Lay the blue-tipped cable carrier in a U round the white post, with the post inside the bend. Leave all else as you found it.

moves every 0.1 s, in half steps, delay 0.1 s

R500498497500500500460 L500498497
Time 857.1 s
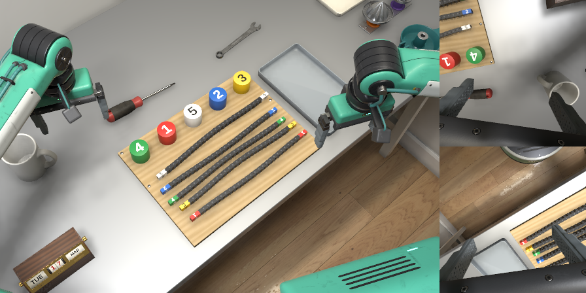C561 R568713374499600500404499471110e660671365 L432709380500600501404500470110e397668294

R486504502500510500460
R461510509500524500460
R430520520500540500479
R403526527500554500500
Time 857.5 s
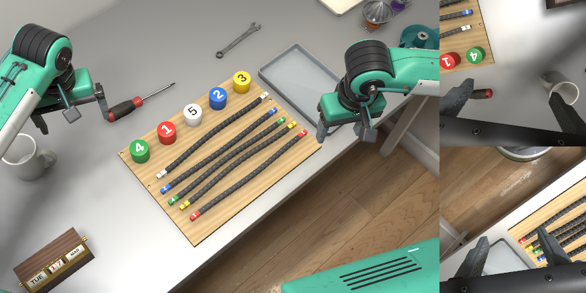C561 R563714375499600500402499482070e657670368 L432709379500600501404500470110e397668294

R388530531500564500500e392490549
R385532531502568499500
R385532531503568500500
R385532531501566502500
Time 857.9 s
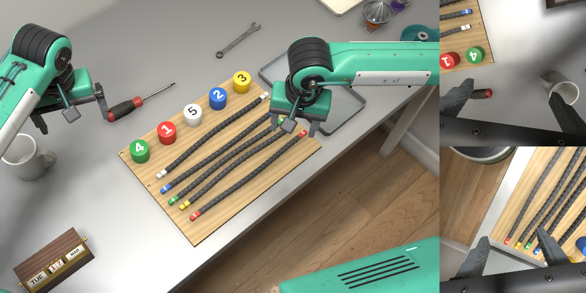C561 R537722383501600500406501534068e630669379 L432709379500600501404500470110e397668294

R386532533501566502500
R390530530503564500500
R408526525503554500500e404502507
R433518517503540503500e432502503
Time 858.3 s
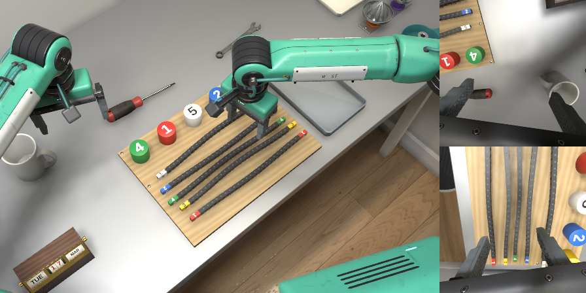C561 R516728390501600499427501568068e611670383 L432709379500600501404500470110e397668294

R464508510503524503500
R488500505
hold
R503498500
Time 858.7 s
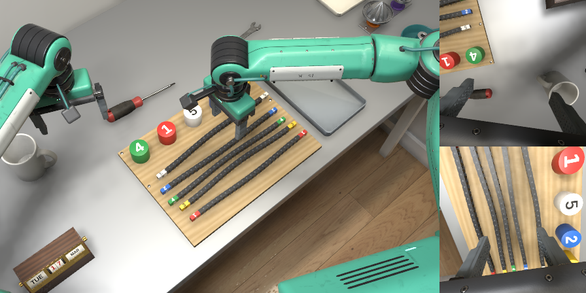C561 R509730392500600500438500578068e602670383 L432709379500600501404500470110e397668294

hold
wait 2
R506496498
hold
hold
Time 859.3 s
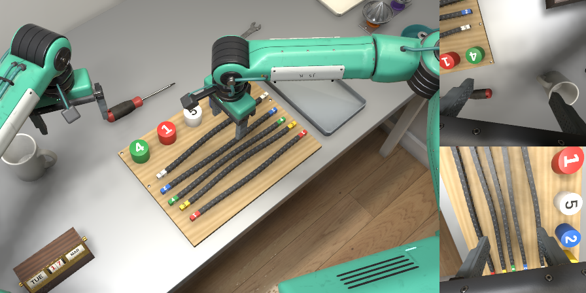C561 R510729392500600500437500578068e602670383 L432709379500600501404500470110e397668294

hold
R495524497500502500460
R491552495500502500460
R488570495499500498460
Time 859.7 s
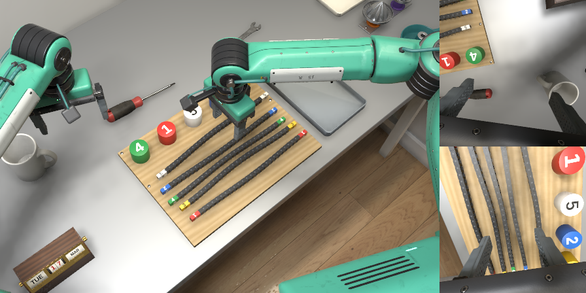C561 R509733391500600500438500579051e602671383 L432709379500600501404500470110e397668294

R489570496498500501475
R493568495
R499562496
R500554497
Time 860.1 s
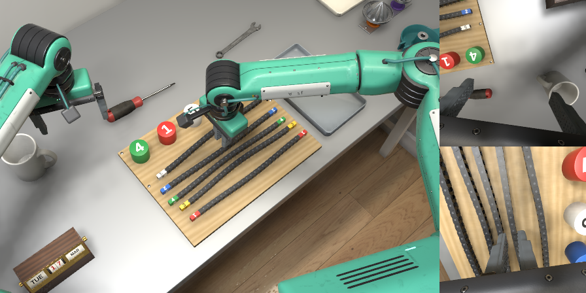C561 R507749391500600499438500579015e598681384 L432709379500600501404500470110e397668294

R500548497
R502538499
R503530497
R503516497
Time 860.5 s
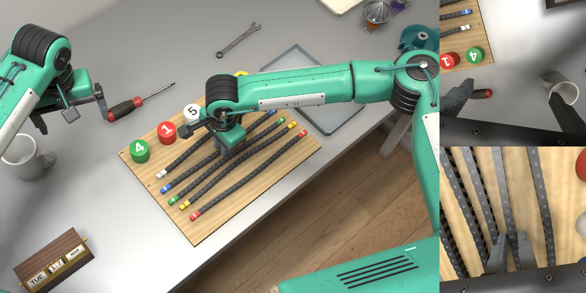C561 R506758391500600499438500579015e598685385 L432709379500600501404500470110e397668294

R502504499500500500485
R502498499
hold
hold
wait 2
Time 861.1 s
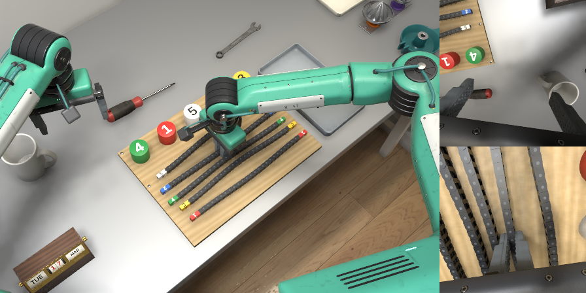C561 R506759391500600499438500579009e597686385 L432709379500600501404500470110e397668294

R506480495
R511458488
R516436481
R517422480e516454497
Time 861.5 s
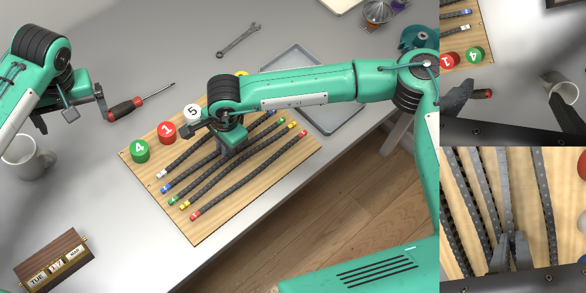C561 R508752389500600500438500579009e600682385 L432709379500600501404500470110e397668294

R511406488
R502392499
R496382508
R492376512
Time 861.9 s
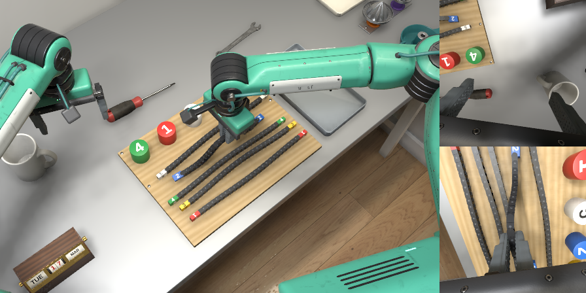C561 R508730388500600499438500579009e602670383 L432709379500600501404500470110e397668294

R489384515503500500500
R485396520504500502500
R481420527505500503500
R473442536508500506500
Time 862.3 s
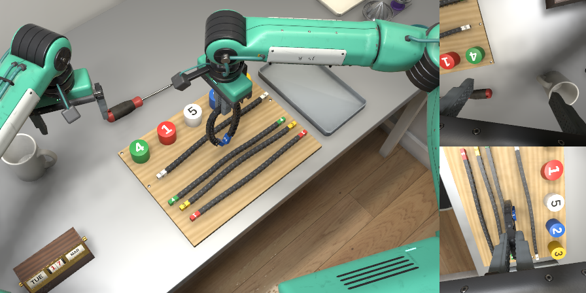C561 R506710391499600501438498579009e599663381 L432709379500600501404500470110e397668294

R460468549511500509500
R451486562515500511500e459496495
R439496577517500514500e451500494
R432498586520500515500e442510494
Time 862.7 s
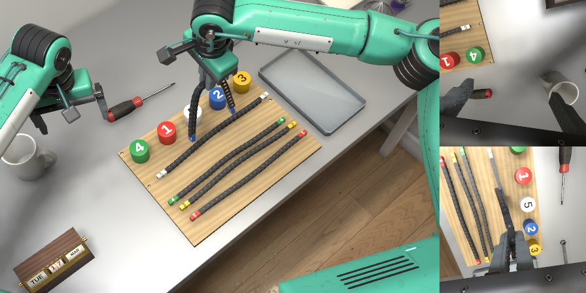C561 R497705403493599509439489578009e593659380 L432709379500600501404500470110e397668294

R427500590521498516500e435522494
R427504590523498518500e434524493
R436520582520500517500e442530494
R444536570517500514500e445536494
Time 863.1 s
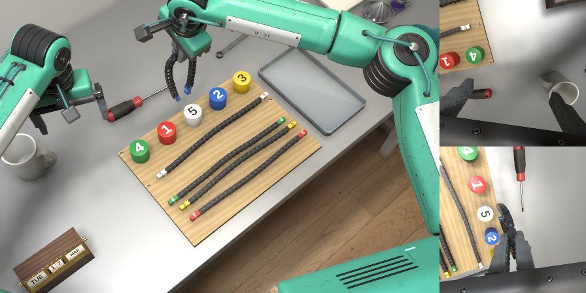C561 R481705422482596522440471575009e580662379 L432709379500600501404500470110e397668294

R457546557515500511500
R466546544512500508500
R479546528508500506500
R487542516
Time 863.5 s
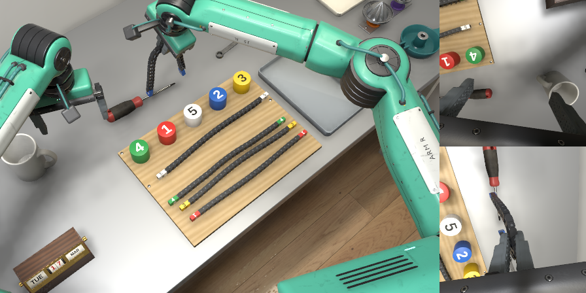C561 R473714433476592530442461572009e571669378 L432709379500600501404500470110e397668294

R495526507503500503500
R500508500
hold
hold
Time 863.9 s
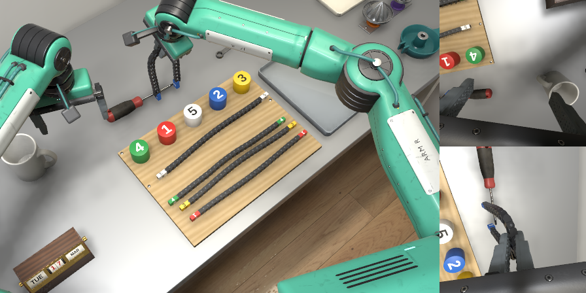C561 R471719435475591532443459571009e570672378 L432709379500600501404500470110e397668294

hold
hold
hold
hold
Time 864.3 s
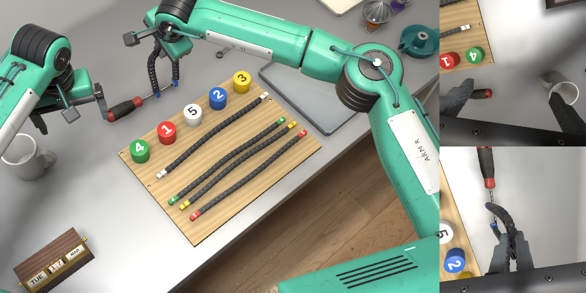C561 R471719435475591532443459571009e570672378 L432709379500600501404500470110e397668294

R503516497
R503532495
R519528479497500497500
R536512459496500495500
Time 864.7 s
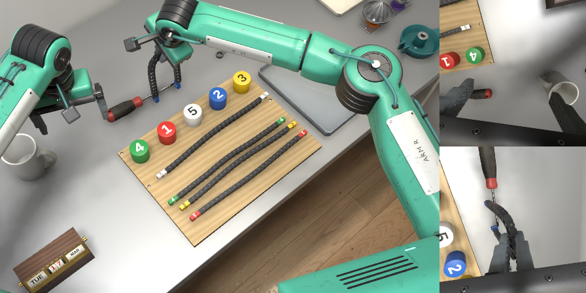C561 R472724433475592531443460572009e572674379 L432709379500600501404500470110e397668294

R552504443493500495500
R557510434492500494500
R560526431491500492500
R560542429489500491500
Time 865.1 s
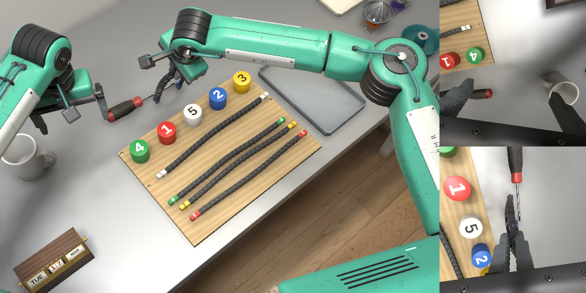C561 R481726422478594528442465573009e581672381 L432709379500600501404500470110e397668294

R557556434488500492500
R551564439488500492500
R543568448489500491500
R535564458491500492500
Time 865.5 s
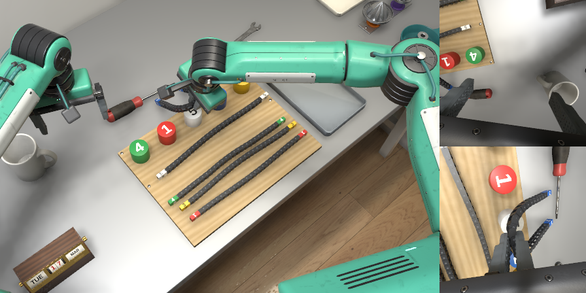C561 R492740408485597520440475576009e592676384 L432709379500600501404500470110e397668294

R524560472493500495500
R512554487496500498500
R505548496
R500542500e487520500
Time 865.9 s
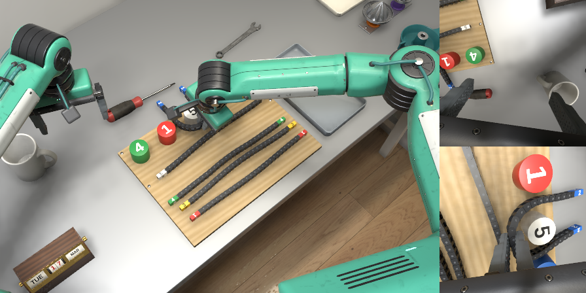C561 R495751405487598516439479576009e594681384 L432709379500600501404500470110e397668294

R498532501
R498526501
R501514502
hold
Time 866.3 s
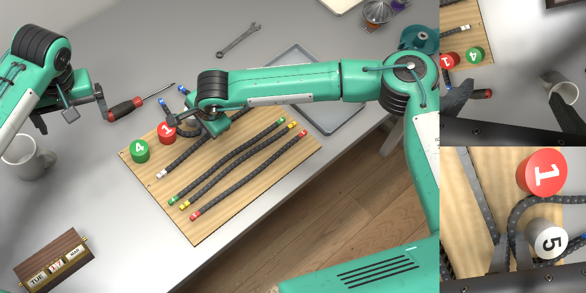C561 R495758405487598516439479576009e592685384 L432709379500600501404500470110e397668294

R503498500
hold
hold
R502498499500500500510
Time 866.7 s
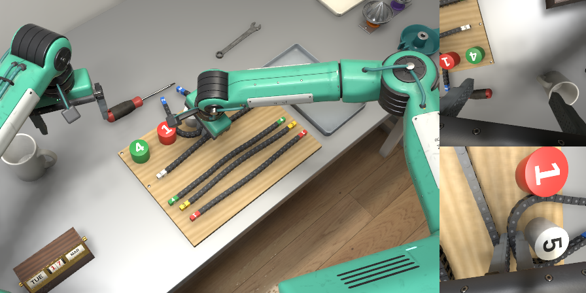C561 R495758406487598517439479576009e592685384 L432709379500600501404500470110e397668294

R502498499500500500505
hold
hold
R503492497
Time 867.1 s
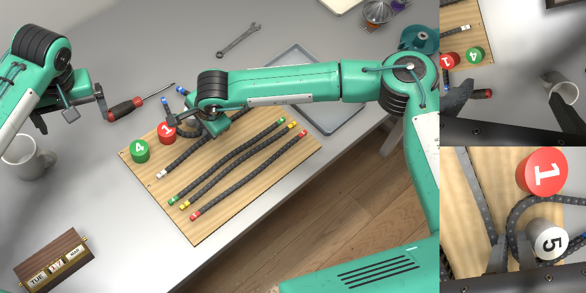C561 R495758406487598516439479576014e592685384 L432709379500600501404500470110e397668294

R506472495
R511446491500500500513
R512422487
R515410477500500500537
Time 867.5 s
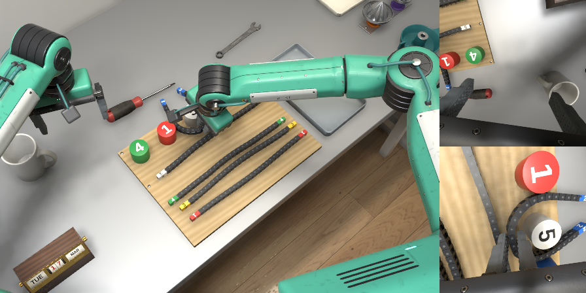C561 R496749404487598516439479576027e595680384 L432709379500600501404500470110e397668294

R516404463
R519408448500500500530
R520416434
R521432432500500500518
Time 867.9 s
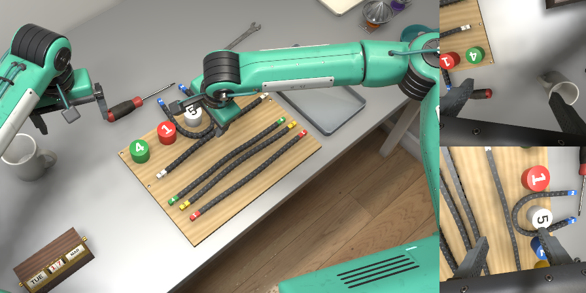C561 R499732396487598517439479576078e598672383 L432709379500600501404500470110e397668294

R518454443
R512472461e503478495
R505488481
R502496493
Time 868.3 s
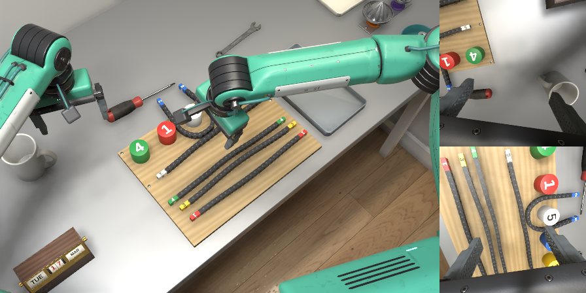C561 R502723385487598517439479576090e601665382 L432709379500600501404500470110e397668294

hold
hold
hold
hold
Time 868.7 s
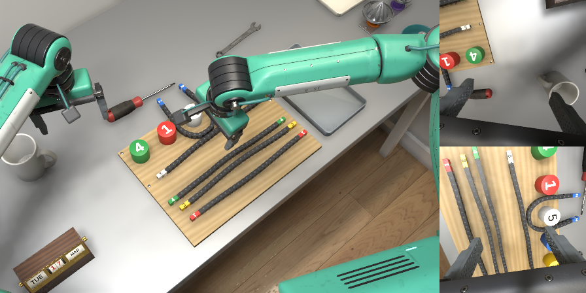C561 R501723385487598516439479576090e601664382 L432709379500600501404500470110e397668294

hold
hold
hold
hold
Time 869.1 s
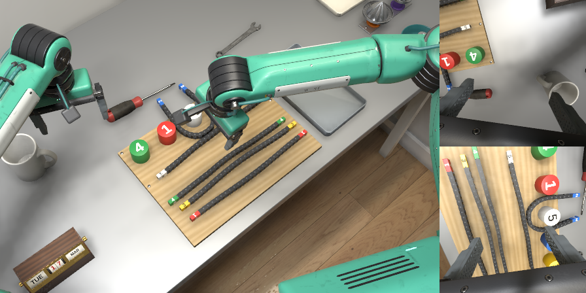C561 R501723385487598516439479576090e601664382 L432709379500600501404500470110e397668294

done
